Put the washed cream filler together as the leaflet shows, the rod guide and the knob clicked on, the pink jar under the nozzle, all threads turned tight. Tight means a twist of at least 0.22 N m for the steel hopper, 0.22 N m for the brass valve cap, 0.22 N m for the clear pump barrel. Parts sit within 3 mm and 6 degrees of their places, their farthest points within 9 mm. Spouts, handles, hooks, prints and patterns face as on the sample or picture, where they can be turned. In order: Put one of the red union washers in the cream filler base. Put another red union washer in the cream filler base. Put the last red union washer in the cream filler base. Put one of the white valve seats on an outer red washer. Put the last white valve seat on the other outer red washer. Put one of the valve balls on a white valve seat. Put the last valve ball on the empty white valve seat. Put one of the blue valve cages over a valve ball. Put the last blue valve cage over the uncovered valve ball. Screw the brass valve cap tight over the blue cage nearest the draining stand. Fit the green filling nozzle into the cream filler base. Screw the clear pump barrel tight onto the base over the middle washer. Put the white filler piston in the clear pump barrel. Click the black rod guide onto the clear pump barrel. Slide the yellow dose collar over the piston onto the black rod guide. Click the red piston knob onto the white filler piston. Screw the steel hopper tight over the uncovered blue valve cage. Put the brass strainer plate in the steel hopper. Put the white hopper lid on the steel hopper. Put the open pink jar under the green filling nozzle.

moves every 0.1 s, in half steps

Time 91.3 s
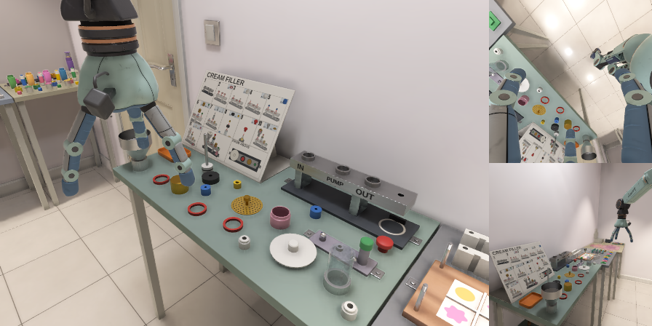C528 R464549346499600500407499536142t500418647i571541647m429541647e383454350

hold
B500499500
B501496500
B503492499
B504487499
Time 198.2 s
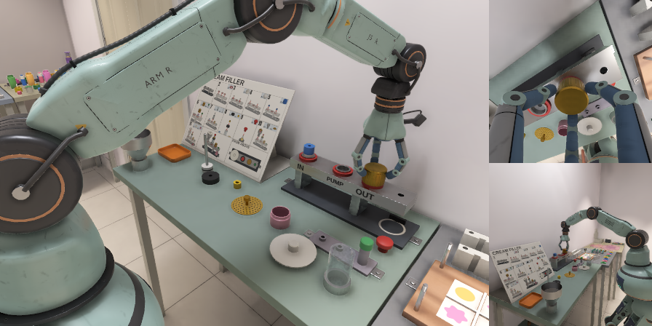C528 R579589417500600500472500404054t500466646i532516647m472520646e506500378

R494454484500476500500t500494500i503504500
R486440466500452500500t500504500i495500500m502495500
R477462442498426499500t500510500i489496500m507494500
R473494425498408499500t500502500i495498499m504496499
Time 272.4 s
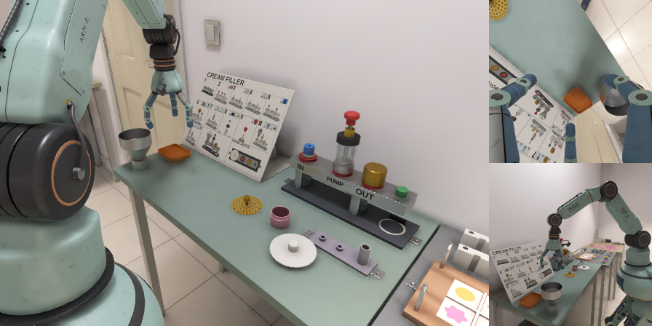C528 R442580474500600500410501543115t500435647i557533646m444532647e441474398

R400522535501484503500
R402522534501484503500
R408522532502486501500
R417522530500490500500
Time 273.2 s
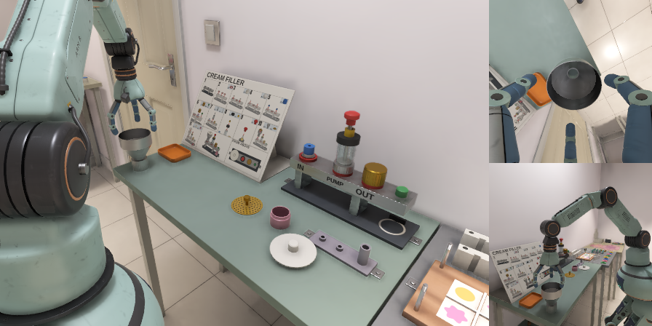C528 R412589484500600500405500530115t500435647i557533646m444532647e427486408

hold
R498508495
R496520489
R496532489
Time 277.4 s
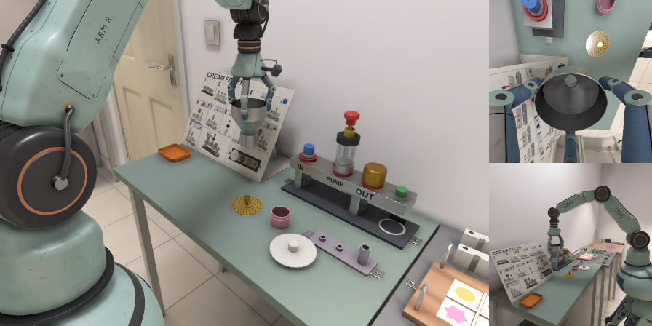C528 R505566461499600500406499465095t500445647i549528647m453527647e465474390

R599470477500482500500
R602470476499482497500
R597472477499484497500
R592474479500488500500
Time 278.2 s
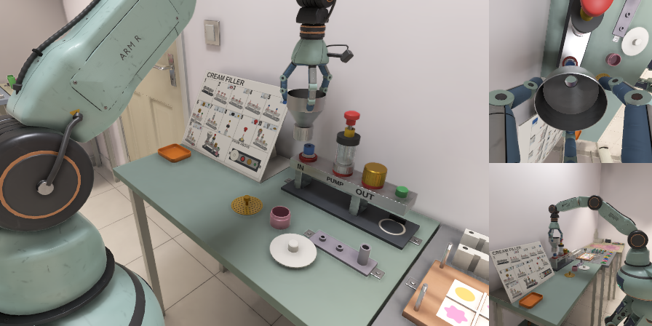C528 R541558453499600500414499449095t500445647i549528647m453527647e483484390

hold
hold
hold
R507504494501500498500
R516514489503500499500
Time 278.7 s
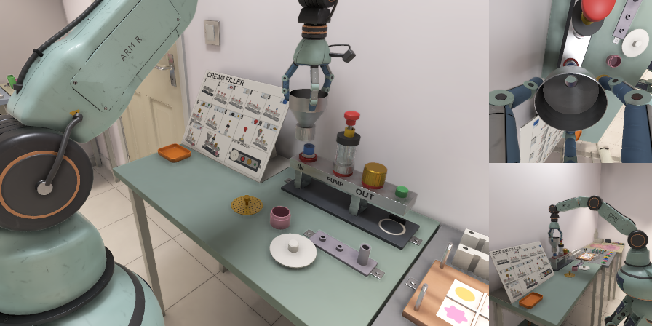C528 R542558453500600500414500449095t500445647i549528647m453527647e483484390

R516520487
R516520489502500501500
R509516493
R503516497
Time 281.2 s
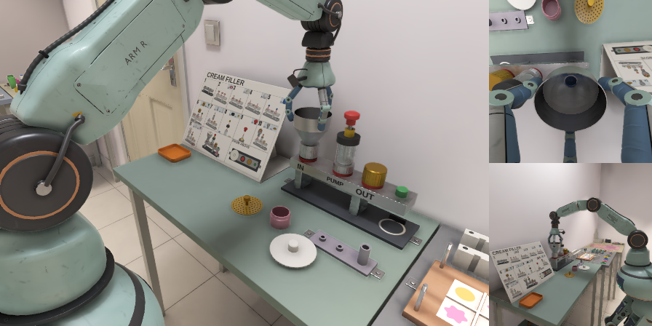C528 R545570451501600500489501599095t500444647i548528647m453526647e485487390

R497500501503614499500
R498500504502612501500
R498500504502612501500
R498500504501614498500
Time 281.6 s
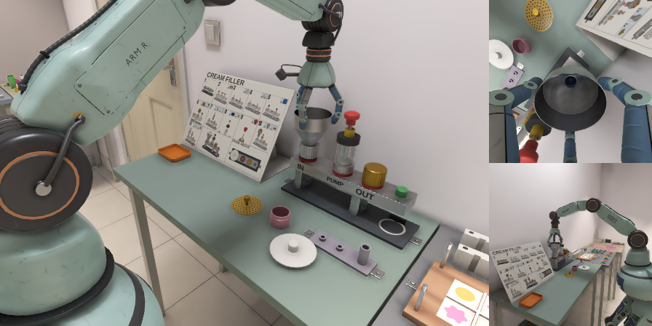C528 R545570451500600499567501574095t500444647i548528647m452526647e486488391

R498500504501612498500
R499500502503614499500
R499500502503612499500i475483496
R501500503502612501500
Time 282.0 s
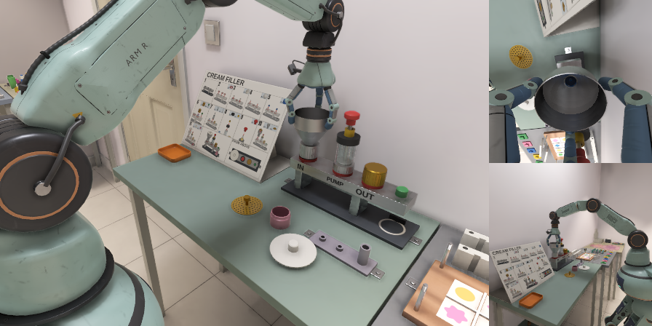C528 R545570450499600498600501500095t500445647i548528647m452527647e486488391

R501500503500612500500
R501500503501612498500
R501500503501612498500
R501500503501612498500
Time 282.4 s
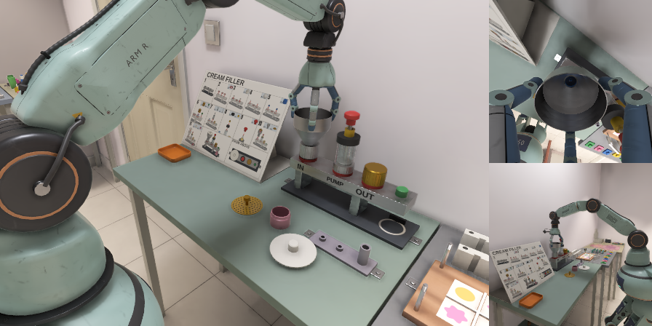C528 R545570450498600499568500426095t500444647i549528647m453527647e486488391

R501500503501614498500
R502500501503610499500
R502500501502612501500
R500500500500612500500
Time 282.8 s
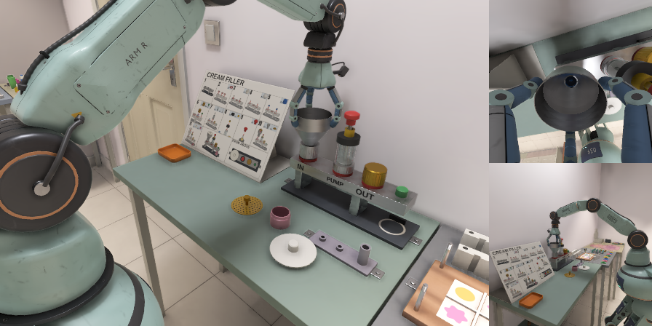C528 R545571451498600501490500401095t500444647i549527647m453527647e486488390

R500500500501604498500
R500500500501564498500
R500500500500524500500
hold
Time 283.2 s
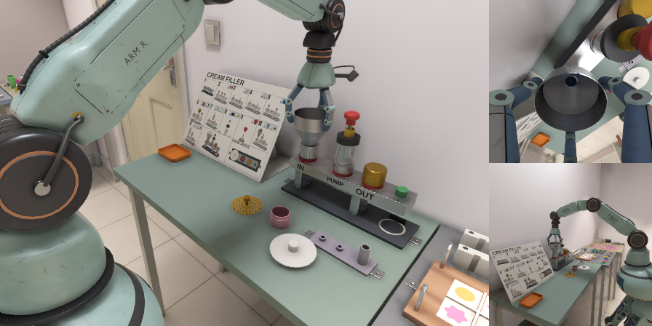C528 R545571451499600501443500418095t500444647i549527647m453527647e486487390

hold
R500498500500500500500
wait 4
Rm526484495
hold
hold
R500502500500498500500t500515499i481489499m518489498
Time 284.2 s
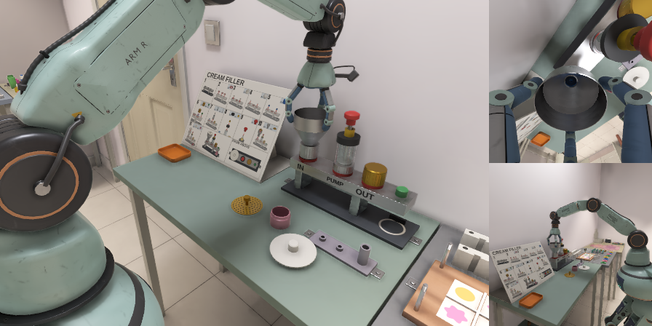C528 R545571451499600501444500417095t500444647i549527647m453527647e486487390

R500502500500494500500t500504500i494497500m505497500
R500502500500490500500t500499500i501500500m499501500
R500502500501482498500t500497500i503501500m497502500
R500502500501448498500t500495500i505502500m495503500
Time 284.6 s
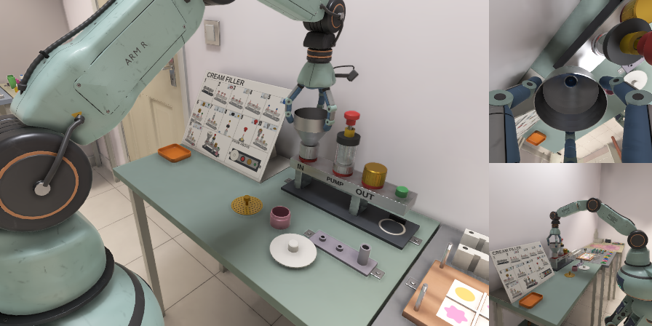C528 R545571451499600501450500413099t500442647i551529647m451528647e486487390

R500502500498410499500t500495500i505503500m495503500
R502500501498394499500t500497500i503502500m497502500
R502500501501392498500i500501500
R500500500501392498500
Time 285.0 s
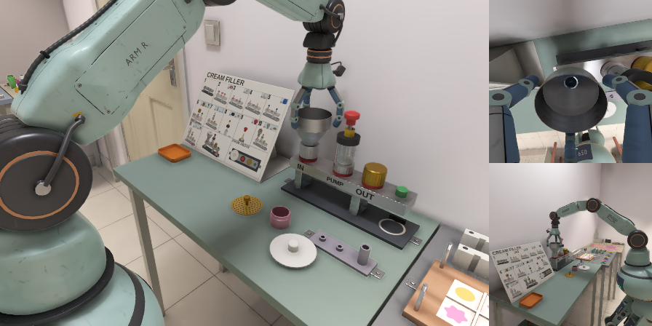C528 R545571451499600500521501402108t500438647i555531647m447530647e486487390

R500500500501390498500
R500500500498388499500
R500500500498390499500
R500500500500390500500
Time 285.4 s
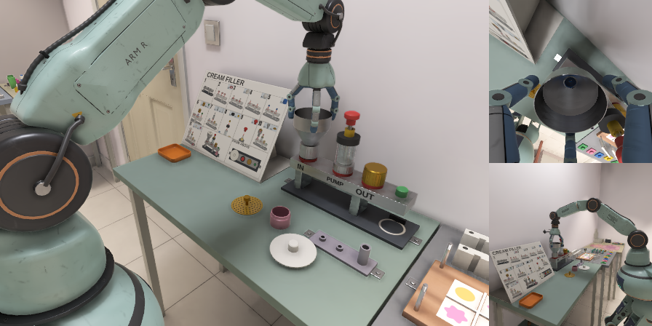C528 R545571451500600500586500449108t500438647i554531647m447530647e486488390

R500500500500392500500
R500500500498390499500
R500500500498388499500
R500500500500390500500
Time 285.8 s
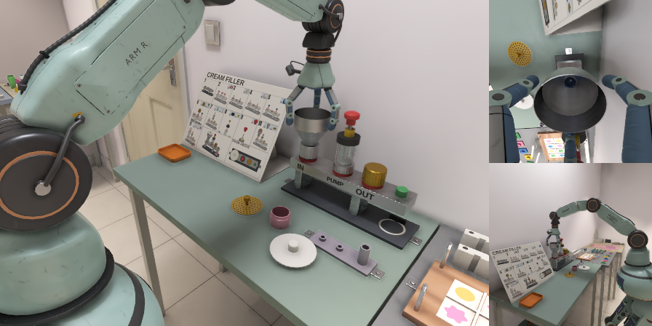C528 R545571451500600500596500529108t500438647i554531647m447530647e486488390

R500500500500392500500
R500500500498392499500
R500500500498388499500
R500500500498390499500
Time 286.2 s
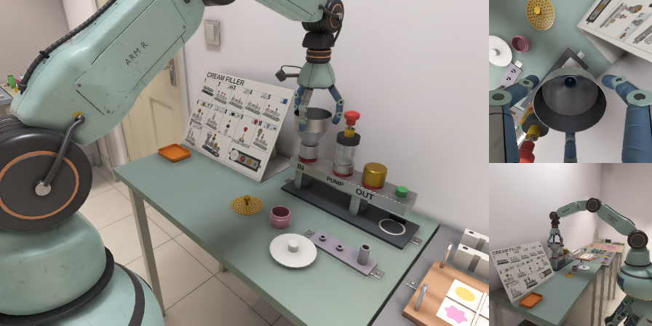C528 R545571451500600500546500589108t500438647i554531647m447530647e486488391

R500500500498388499500
R500500500500388500500
R500500500500388500500
R500500500498390499500
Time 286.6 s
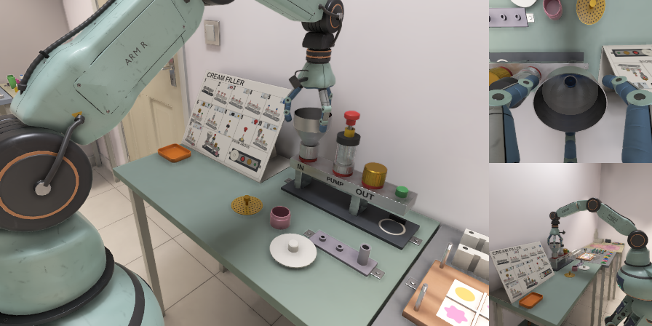C528 R545571451500600500465500594108t500438647i554531647m447530647e486487390

R500500500498390499500
R500500500498390499500
R500500500500392500500
R500500500500392500500
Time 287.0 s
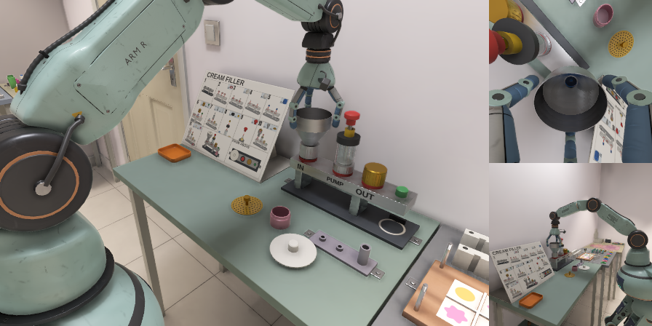C528 R545571451500600500408500539108t500438647i554531647m447530647e486487390

R500500500498388499500
R500500500498392499500
R500500500500396500500t500506500i497498500m504498500
R500500500500428500500
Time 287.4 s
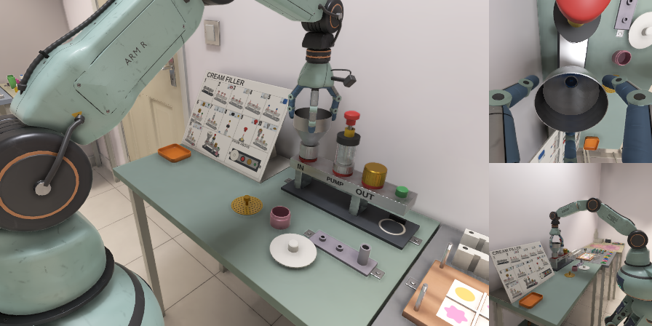C528 R545571451500600500409500460106t500439647i554531647m447530647e486487390

R500500500500464500500i496498500m504498500
R499500502500486500500i496498500m504498500
Rt500497500i496498500m504498500
R500500500t500498500i499499500m501500500
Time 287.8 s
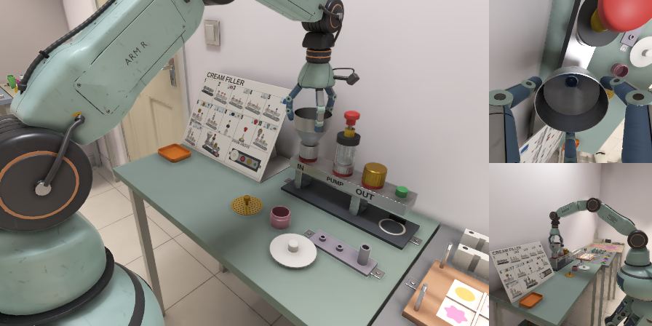C528 R545571451500600500416500445100t500442647i551529647m451528647e486487390

Rt500507500i489494500m511494500
Rt500516499i479488498m521488498
R500500500500510500500t500521498i472484496m528484495
R500500500500550500500
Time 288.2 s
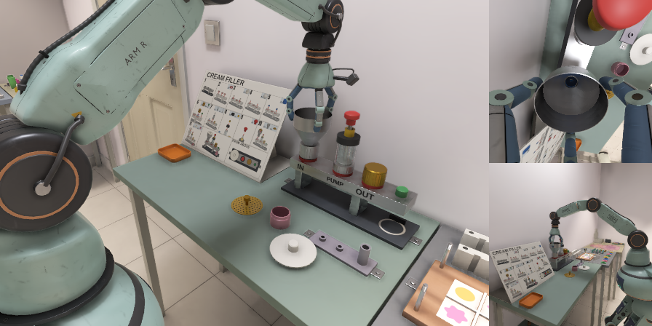C528 R545571451500600500412500452095t500444647i549528647m453527647e486487390

R500500500500592500500
R500500500500608500500
R500500500500612500500
R500500500502614501500
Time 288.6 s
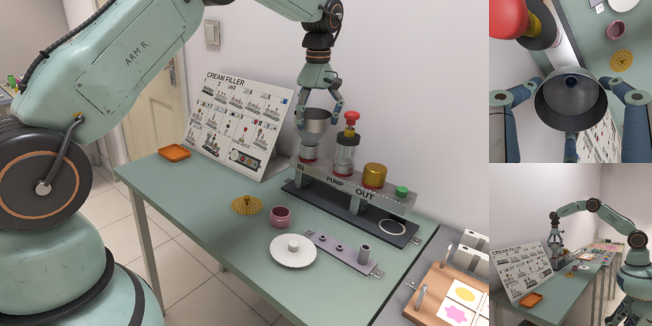C528 R545571451500600499405501530095t500444647i549527647m453527647e486488391

R501500498502614501500
R501500498500612500500
R500500500500610500500
R498500499503614499500
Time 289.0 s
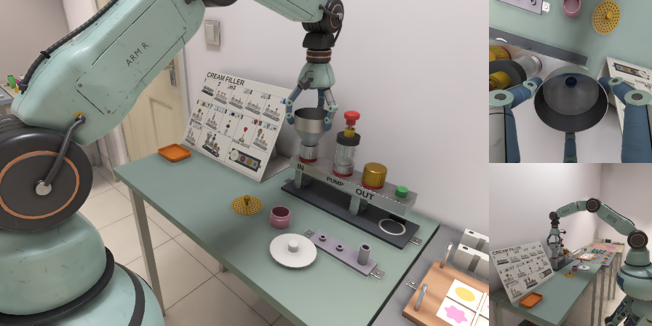C528 R546571451500600499459501591095t500444647i549528647m453527647e486488391

R498500499503614499500
R498500499502612501500
R497500501502614501500
R497500501502612501500
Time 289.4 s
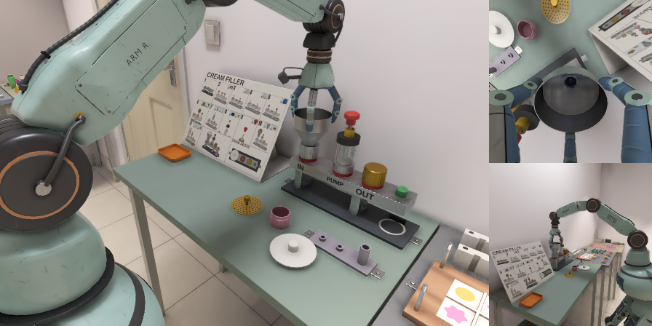C528 R546571451499600499540501592095t500444647i548528647m452527647e486488391

R497500501503610499500
R497500501501614498500
R497500501500612500500
R499500502503612499500
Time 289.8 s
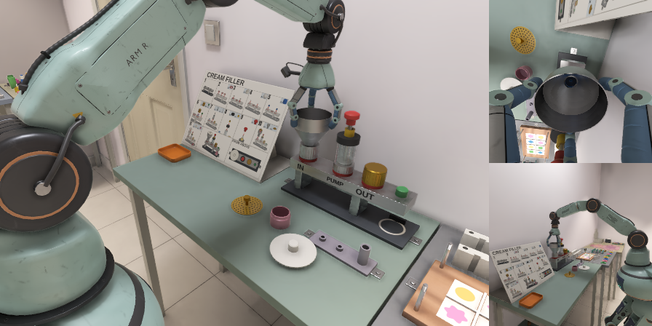C528 R545571450499600499595501531095t500444646i548528647m452527647e486488391

R498500504503614499500
R498500504501612498500
R498500504501614498500
R498500504503612499500
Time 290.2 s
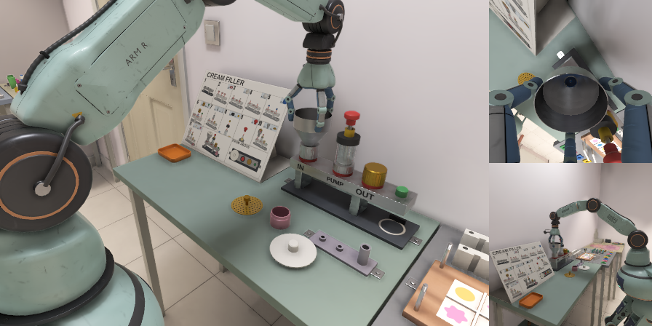C528 R545571450499600500587501451095t500445646i548528647m452527647e486488390

R499500502503614499500
R501500503500614500500
R500500504500612500500
R501500503501612498500
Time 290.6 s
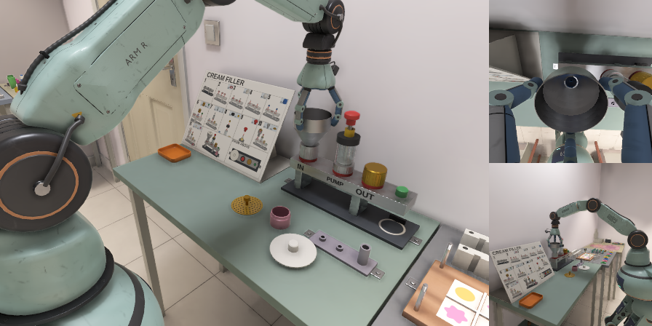C528 R545571451499600500520500402095t500445646i548528647m452527647e486488390

R501500503501614498500
R501500503500612500500
R501500503500602500500
R502500501501564498500
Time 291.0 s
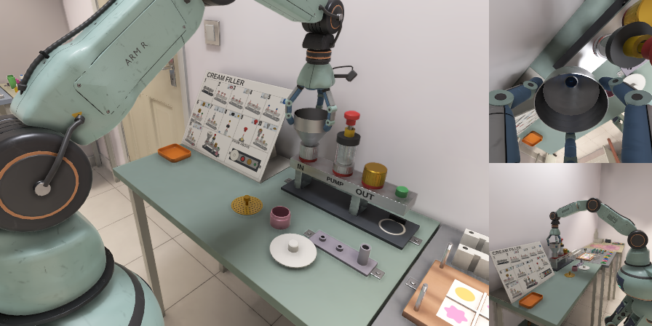C528 R545571451500600500447500415095t500445646i549528647m453527647e486488390

hold
hold
Rt500518499i474486496m526486496
R502500501500496500500t500509500i488493499m513493499
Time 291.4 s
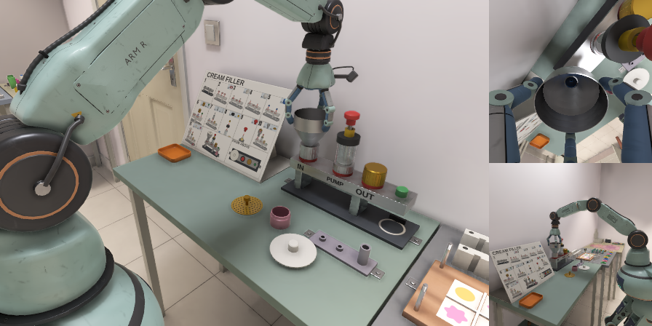C528 R545571451500600500444500417095t500445647i548528647m452527647e486487390

R500500500500494500500t500499500i501500500m500500501
R500500500500492500500t500497500i502501500m498501500
R500500500500482500500t500496500i504502500m497502500
R500500500500444500500t500495500i505502500m496503500
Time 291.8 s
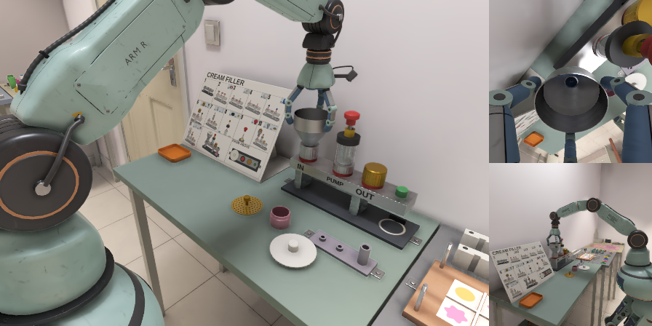C528 R545571451500600501455500411102t500441647i552530647m450529647e486487390

R500500500498404499500m496503500
R500500500499386497500t500498500i501500500m498502500
R500500500500384500500
R500500500500384500500
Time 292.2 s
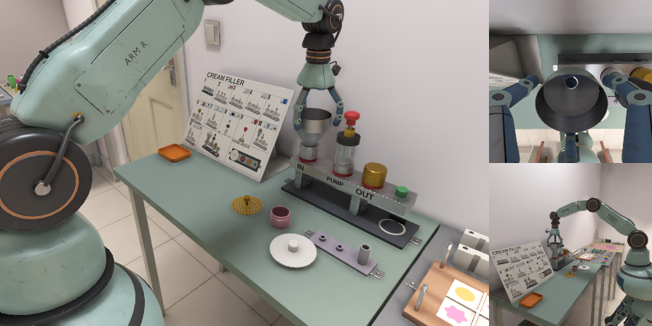C528 R545571451500600500536501407108t500438647i554531647m447531647e486487390

R501500498498382499500
R500500500498384499500
R500500500500384500500
R500500500500382500500
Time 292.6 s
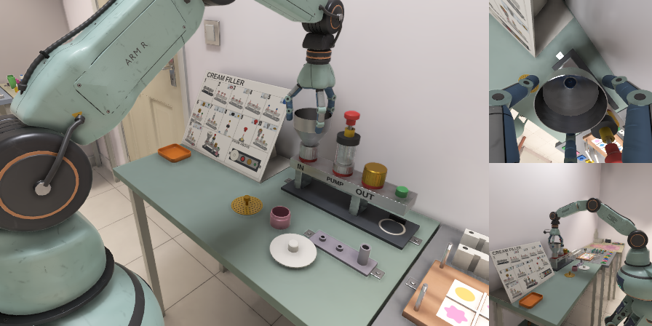C528 R545571451500600500595500468108t500438647i554531647m447531647e486488390

R500500500498382499500
R500500500498384499500
R500500500500384500500
R500500500500384500500
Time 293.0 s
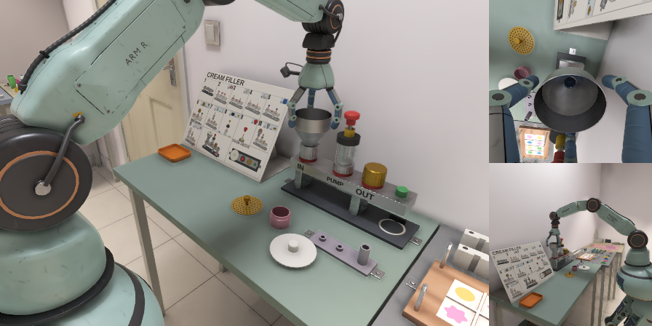C528 R545571451500600500586500551108t500438647i554531647m447531647e486488390

R500500500498384499500
R500500500498382499500
R500500500498382499500
R500500500498382499500
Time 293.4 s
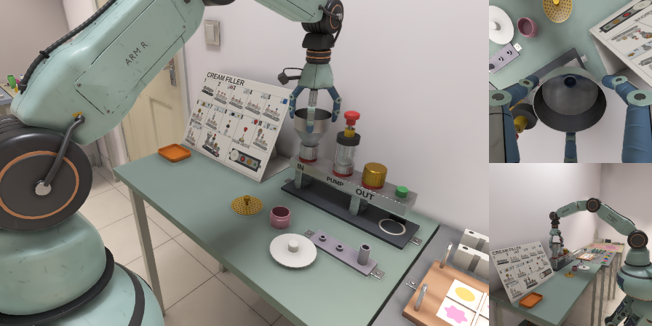C528 R545571451500600500515500599108t500438647i554531647m447531647e486488391

R500500500498382499500
R500500500498386499500
R500500500500382500500
R500500500500382500500
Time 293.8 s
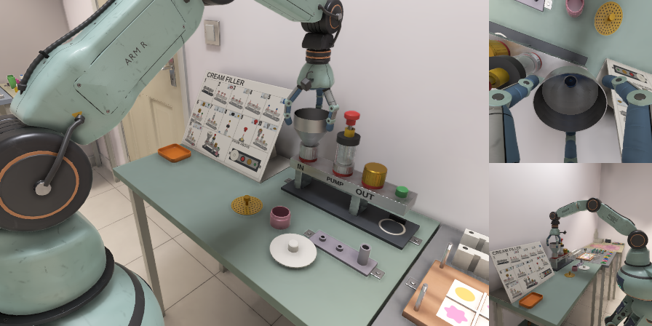C528 R545571451500600500434500576108t500438647i554531647m447531647e486487390

R500500500498382499500
R500500500498384499500
R500500500498388499500t500507500i496498500m503498500
R500500500500424500500
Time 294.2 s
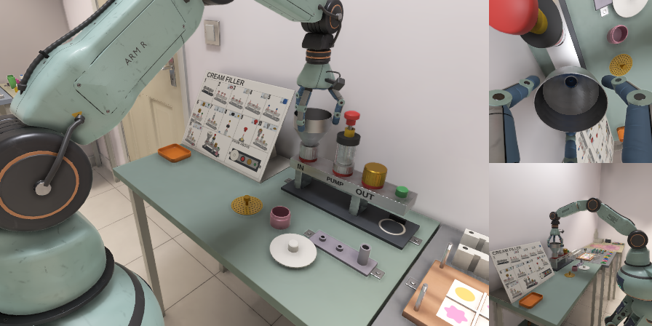C528 R545571451501600500400501504103t500441647i552530647m448530647e486487390

R500500500500464500500t500505500i496498500m503498500
R500500500500486500500t500497500i496498500m503498500
Ri501500500m504498500
Ri501500500m504498500
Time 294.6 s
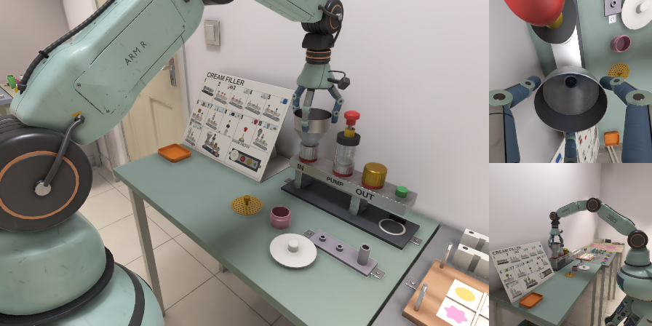C528 R545571451500600500400500493101t500440647i551529647m451528647e486487390

Rt500501500i499499500m501499500
Rt500510500i487493500m510494500
Rt500518499i477487498m521488498
Rt500522498i471483495m528484495
R502500501i472484495
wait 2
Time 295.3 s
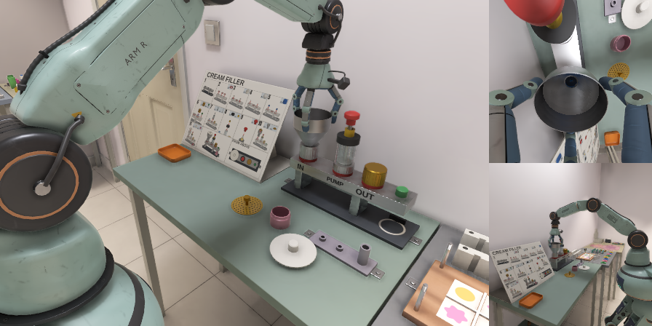C528 R545571451500600500400500494095t500445647i549528647m453527647e486487390

hold
R500500500500548500500
R500500500500596500500
R500500500500616500500
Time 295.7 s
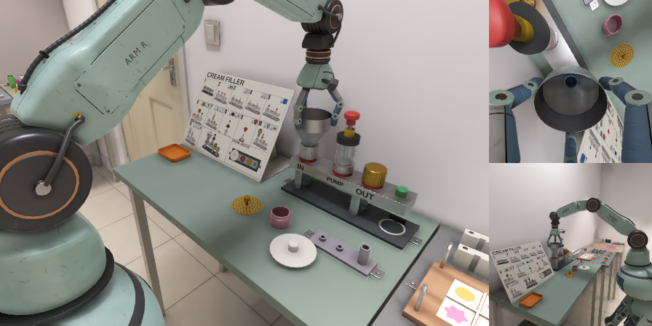C528 R545571451501600500407501538095t500445647i549528647m453527647e486487391

R500500500502614501500
R501500498502618501500
R501500498502616501500
R500500500500614500500
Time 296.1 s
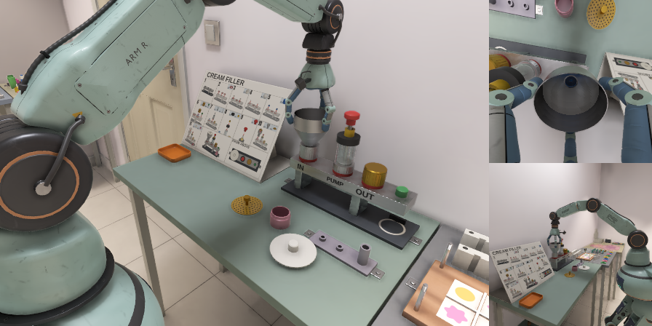C528 R546571451500600499469501595095t500445647i549528647m453527647e486488391

R498500499502616501500
R498500499502616501500
R498500499502618501500
R497500501502616501500
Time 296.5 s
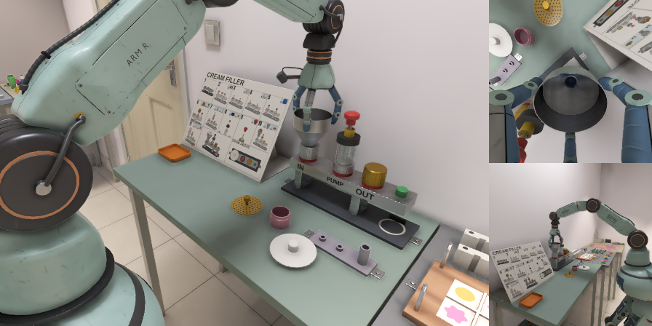C528 R546571451499600499552501585095t500445647i548528647m452527647e486488391

R497500501503616499500
R497500501503616499500i472485495m528486495
R497500501503614499500
R499500502503616499500
